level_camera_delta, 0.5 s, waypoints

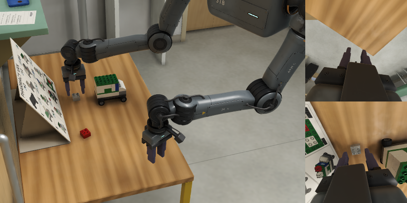R -301 1137 1509, 0 100 0, 96 0 28, 52. L 44 1059 1049, 0 100 0, 73 0 68, 33. Base. Camera 1183, 2 62 79, 100 -3 0

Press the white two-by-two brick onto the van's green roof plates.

R499520502 L500500500 B500500500
